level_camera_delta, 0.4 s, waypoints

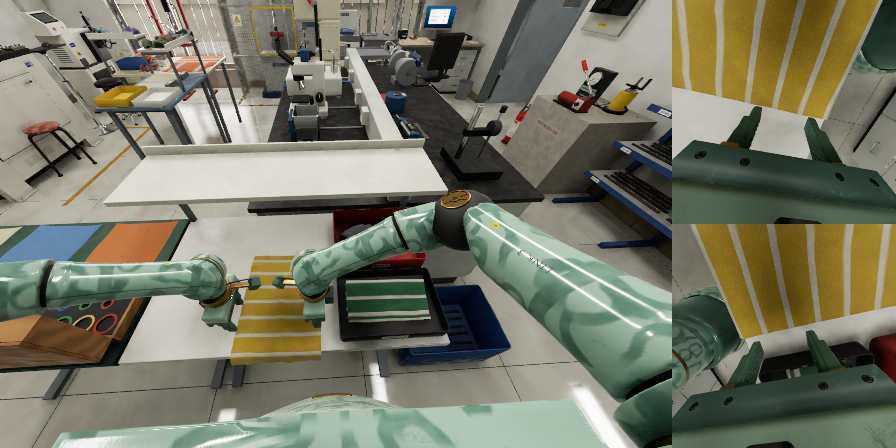R -51 614 234, 0 100 -1, -5 1 100, 61. L -273 617 226, -1 100 0, 5 0 -100, 61. Base. Head -3 48. Camera 687, 0 74 67, 100 0 0

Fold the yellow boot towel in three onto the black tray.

R496560501501502501500 L497556503500502500500 B500500500 E499500
